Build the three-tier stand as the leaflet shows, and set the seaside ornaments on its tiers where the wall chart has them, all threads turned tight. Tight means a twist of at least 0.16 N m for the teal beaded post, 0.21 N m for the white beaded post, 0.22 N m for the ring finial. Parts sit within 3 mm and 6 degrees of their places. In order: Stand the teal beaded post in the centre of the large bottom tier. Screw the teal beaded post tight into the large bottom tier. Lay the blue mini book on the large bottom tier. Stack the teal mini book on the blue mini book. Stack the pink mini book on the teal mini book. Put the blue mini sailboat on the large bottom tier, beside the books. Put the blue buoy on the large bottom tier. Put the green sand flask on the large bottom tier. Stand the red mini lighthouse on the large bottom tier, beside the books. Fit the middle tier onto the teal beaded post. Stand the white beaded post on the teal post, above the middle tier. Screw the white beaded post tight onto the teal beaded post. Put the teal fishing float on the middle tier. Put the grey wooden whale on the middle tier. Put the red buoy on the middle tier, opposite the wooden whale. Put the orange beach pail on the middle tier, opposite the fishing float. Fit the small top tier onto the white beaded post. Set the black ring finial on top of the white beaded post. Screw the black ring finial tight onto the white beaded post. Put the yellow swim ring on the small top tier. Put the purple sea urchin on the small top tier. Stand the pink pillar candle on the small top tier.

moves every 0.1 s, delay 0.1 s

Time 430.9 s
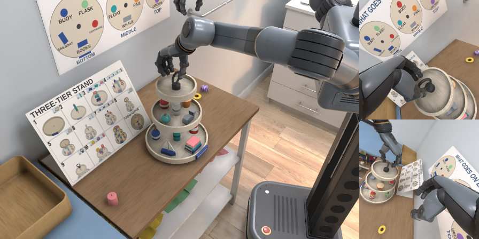C543 R508634542500600500412500452041t517518624i526576625m506576625r487540567e606605598 L494663481501600501573500432031t517477623i526430625m506430625r485429621e567593396

L501501500m500505500r500505500
Lt500496500i500505500m500505500r500505500
Lt500497500i500505500m500505500r500505500
Lt500497500
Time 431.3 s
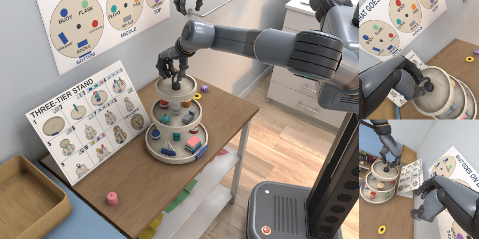C543 R509634542500600500412500452041t517518624i526576625m506576625r487540567e606605598 L495664481501600501573500432019t517472623i525436625m506436625r486436621e567593396

Lt500497500
L500500500i500502500
L500500500500502500500t501493498i500505499m500503499
L500500501500513500500t500499500i500501500m500501500
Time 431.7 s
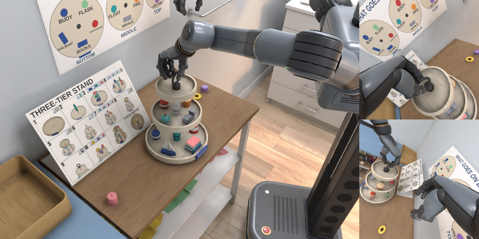C543 R508634542500600500412500452041t517518624i526576625m506576625r487540567e606605598 L495664481501600501573500432013t517469623i525440625m506439625r486438621e567593396

L499500501500524500500i500498500m500499500
L499500500500529500500
L499500500500531500500m500499500
L499500501500531500500
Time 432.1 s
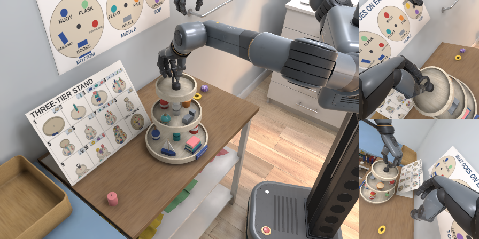C543 R508634542500600500412500452041t517518624i526576625m506576625r487540567e606605598 L494664481500600500545500411013t517468623i525439624m506439625r486438621e562600395

L500500502500531500500
L500500502500531500500t499499500i500501500e484515514
L500500502500529499500t497498500
L501500502500519499500t494496499i500503499
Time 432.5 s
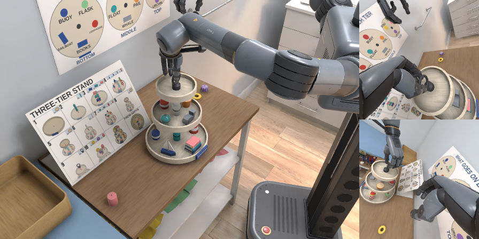C543 R508634542500600500412500452041t517518624i526576625m506576625r487540567e606605598 L494664482500600501497501400017t523471624i525436625m506439625r486438621e556607400

Lt493496499i500504499
Lt493495499i500504499
Lt491494499i500505499
R501500501 L502500501500501500500t490497498i500502499m500497500r500497500
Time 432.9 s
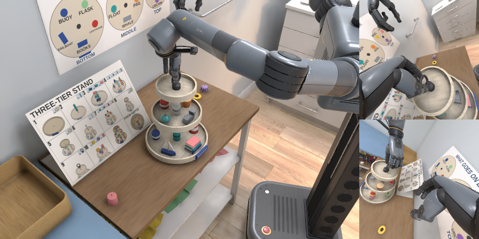C543 R508634542500600500412500452041t517518624i526576625m506576625r487540567e606605598 L494664482501600501491501400017t524471624i525436625m506439625r486438621e555608401

L502500501500498500500t488502498i500496499m500492500r499492500
L502500500500494500500t487503498i500495499
R501499499 L502500499500489500500t486503498i501494499
L501499499500484501500t485503498i501494500r500499500e510489491
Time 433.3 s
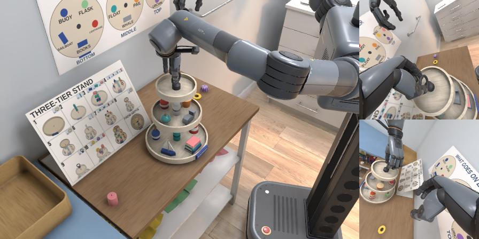C543 R508634542500600500412500452041t517518624i526576625m506576625r487540567e606605598 L494664482501600501502501400024t519473623i525433624m506431625r485431621e556607399

L500497499500481501500i500496500
L498494498500479501500t491502499
L498487499500483500500t496500500i500501501
L499480499500489500500t504500501
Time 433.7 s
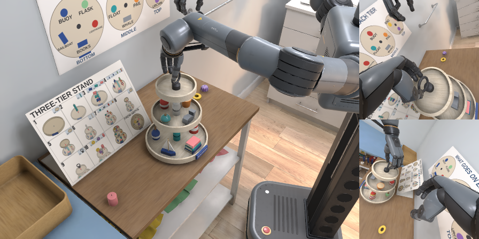C543 R509634542500600500412500452041t517518624i526576625m506576625r487540567e606605598 L494662482500600501527500404029t507476622i526429624m506431625r485431621e561601395

L500484500500494500500t509500502
Lt509500501
hold
Lt503499500
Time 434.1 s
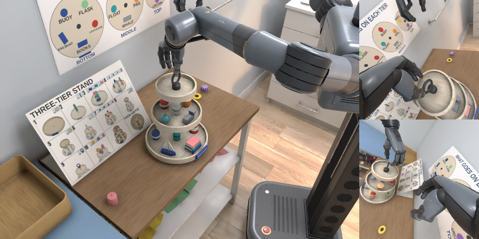C543 R509634542500600500412500452041t517518624i526576625m506576625r487540567e606605598 L494657482501600501535501406029t515476623i526431625m506431625r485431621e562600395

hold
hold
Rt500499500i500502501m500499499
Rt500493501i501509502m500490495
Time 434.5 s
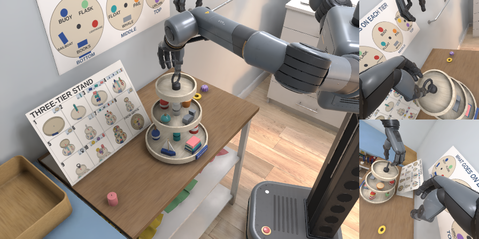C543 R508634542500600500412500452042t517517624i526578625m506575624r487540567e606605598 L494657482501600501535501406028t517475623i526431625m506431625r485431621e562600395

Rt500482501i502516502m500478480
Rt500476499i502523499m500472463
Rt500477497i502519497m500480460
Rm500491473
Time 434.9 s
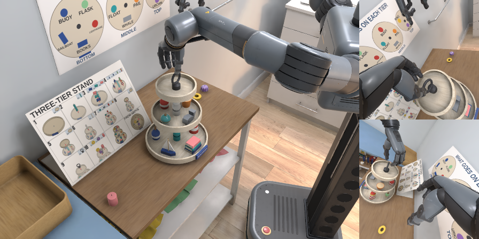C543 R508634542500600500412500452063t517494624i529601625m506546588r487540567e606605598 L494657482501600501535500406028t517475623i526431625m506431625r485431621e562600395

Rm500499489
Ri500503499m500500496
hold
R501510501500497501500t500505502i499495501 L500496500
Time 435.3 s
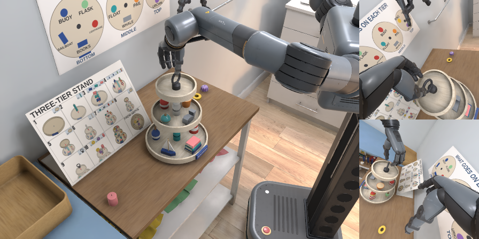C543 R508634542500600500412500452070t517487622i529604624m506544575r487540567e606605598 L494657482501600501535500406028t517475623i526431625m506431625r485431621e562600395

R503527503501491504500t500511502i499488501 L500488500e503495501
R505542505501487506500t500511501 L504486492500499500500t500506500i501494500m500494500r499494500e508494494
R507550506501485506500t500511501i499493499 L511490478500497500500t500510500i501491500m500490500r499490500e517497481
R507553505502483506500i499493499 L516498464500494500500m500492500e526501470
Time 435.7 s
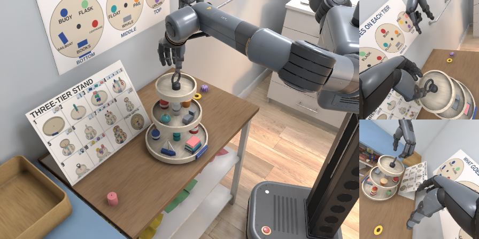C543 R510653545491600501424494435049t517501626i528590625m506544575r487540567e610611602 L497652475500600501538501407042t517482623i526424625m506423625r485423621e566598391

R507553503502483507500i499490500 L519506455500493500500e531506465
R506552504502483507500t500504498i499491500 L519517454500493500500e531511466
R506554505502483507500t500507499i500496500 L517529459500494500500e529514470
R506555506502483506500t500509500i500497500 L514539466500495499500
